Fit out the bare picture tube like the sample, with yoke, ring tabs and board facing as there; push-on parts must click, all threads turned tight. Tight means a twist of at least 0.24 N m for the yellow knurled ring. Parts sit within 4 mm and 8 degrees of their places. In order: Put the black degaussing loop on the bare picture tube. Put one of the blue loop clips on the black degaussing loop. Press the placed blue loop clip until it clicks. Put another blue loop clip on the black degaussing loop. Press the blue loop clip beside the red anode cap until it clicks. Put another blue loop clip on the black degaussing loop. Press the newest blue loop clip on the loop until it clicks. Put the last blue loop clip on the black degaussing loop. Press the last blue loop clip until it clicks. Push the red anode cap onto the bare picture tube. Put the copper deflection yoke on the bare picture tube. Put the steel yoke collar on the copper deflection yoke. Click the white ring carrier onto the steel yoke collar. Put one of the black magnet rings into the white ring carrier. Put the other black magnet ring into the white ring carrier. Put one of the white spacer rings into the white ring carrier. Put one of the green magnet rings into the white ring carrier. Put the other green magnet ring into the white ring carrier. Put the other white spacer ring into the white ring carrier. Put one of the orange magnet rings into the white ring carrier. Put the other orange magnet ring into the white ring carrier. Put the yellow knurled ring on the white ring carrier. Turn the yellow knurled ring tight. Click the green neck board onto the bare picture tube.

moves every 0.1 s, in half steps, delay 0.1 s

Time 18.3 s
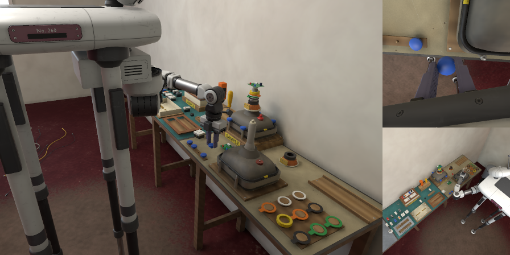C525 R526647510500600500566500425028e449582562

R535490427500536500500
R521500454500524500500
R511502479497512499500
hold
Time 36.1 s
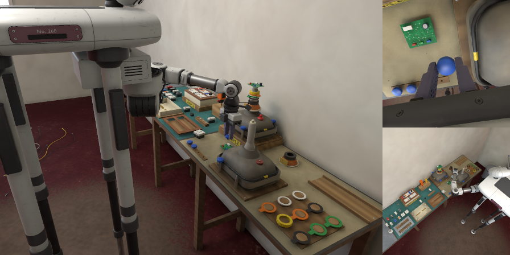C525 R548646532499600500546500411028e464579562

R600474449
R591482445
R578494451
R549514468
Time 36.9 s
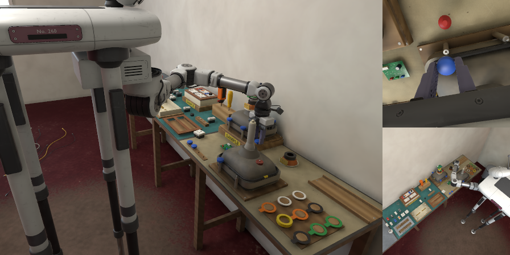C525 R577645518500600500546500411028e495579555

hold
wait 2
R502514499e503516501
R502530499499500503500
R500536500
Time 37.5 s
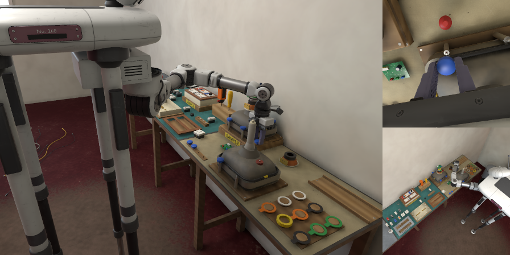C525 R577646519500600500546500411028e495580555

R500534500
R500528500
R500522500
R500518500
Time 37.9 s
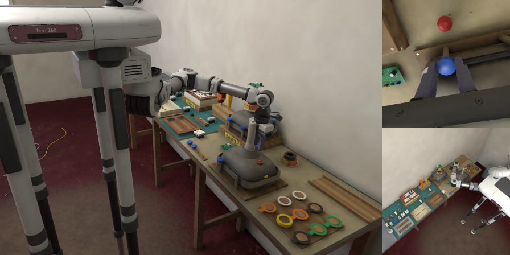C525 R577653518499600500546500411028e496584554

R500516500
R500510500
R500510500
hold
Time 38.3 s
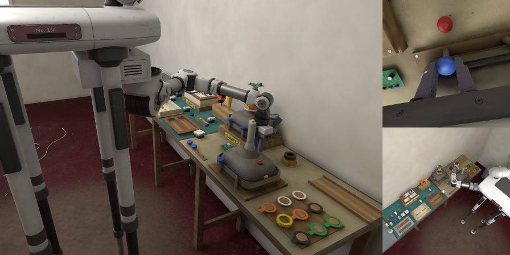C525 R577655519499600500546500411028e496585554

hold
R500506500
R500502500498500501510
hold
R500502500500500500500
hold
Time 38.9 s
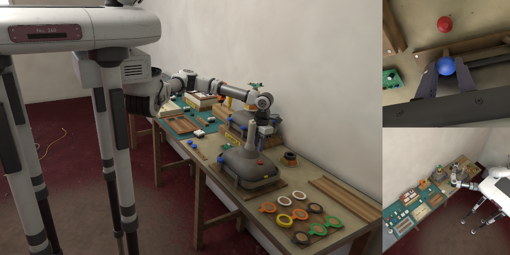C525 R577655519499600499546500411028e496585554

hold
hold
R499498498
R500490500
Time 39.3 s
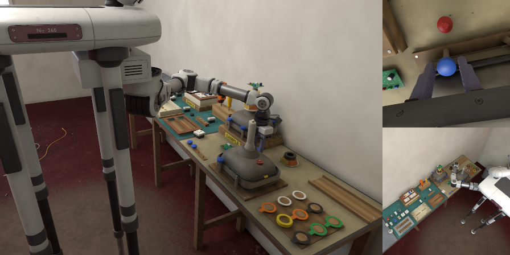C525 R577656519499600499546500411038e496585554

R500482500
R500484500
R500488500
hold
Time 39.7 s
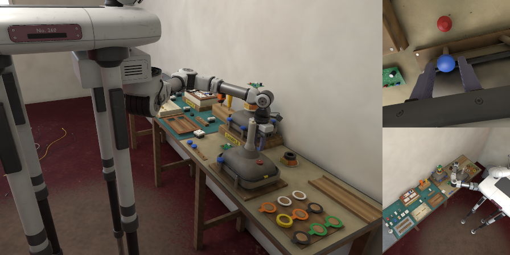C525 R577653518499600499546500411038e495584554

hold
R498500501500500500462
hold
R500500500
hold
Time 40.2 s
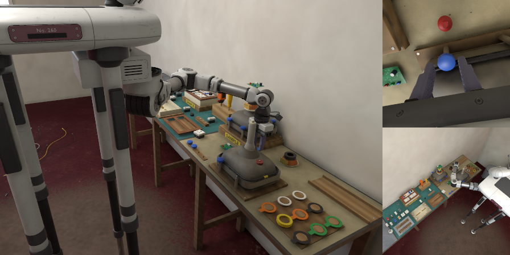C525 R577652519499600499546500411038e495584555

hold
hold
hold
hold
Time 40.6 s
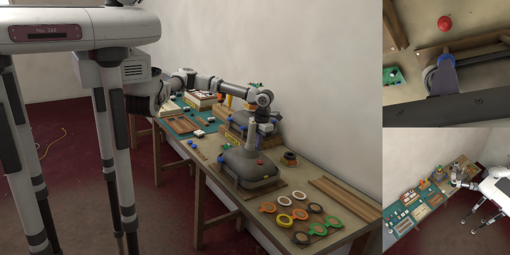C525 R577652518499600499546500411000e495584554

hold
R500504500
R500508500
R500518500
R500528500
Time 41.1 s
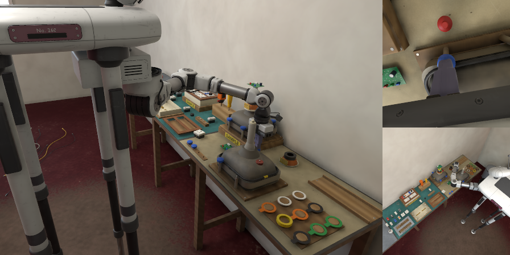C525 R577653519499600499546500411000e495584554

R500538500
R500546500
R500548500
hold
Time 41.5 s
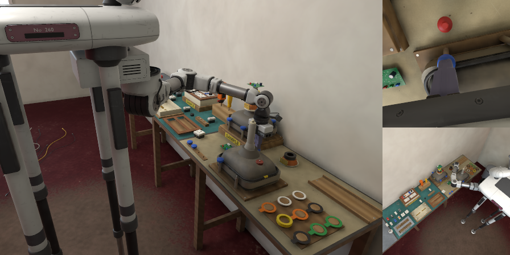C525 R577653518500600500546500411000e496584554

hold
R500546500
R500532500
R500518500
R500504500
R500494500498500501538
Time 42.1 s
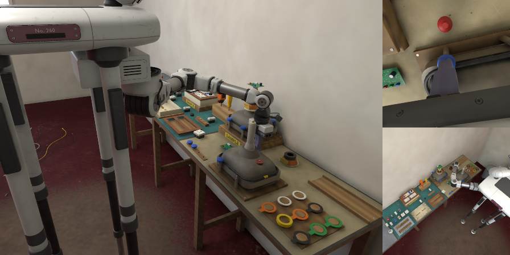C525 R577653518499600500546500411000e496584554

R500492500
R500492500
hold
hold
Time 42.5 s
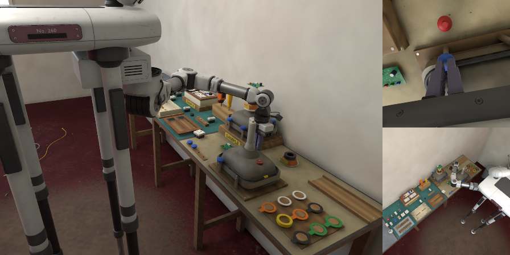C525 R577652518499600499546500411013e495583554

hold
R500502500
R500512500
R500520500
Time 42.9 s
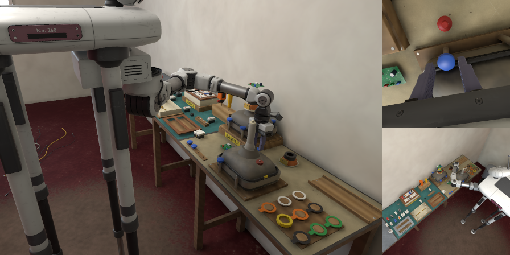C525 R577652518499600499546500411038e495583554

R500518500
R500512500
hold
hold
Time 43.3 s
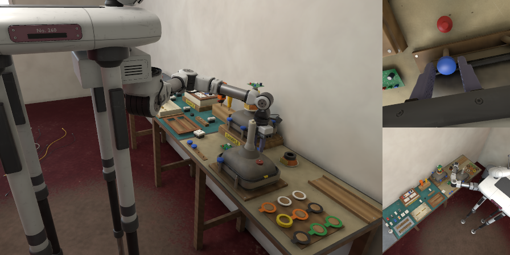C525 R577655518499600499546500411038e496585554

R500500500500500500479
hold
hold
hold
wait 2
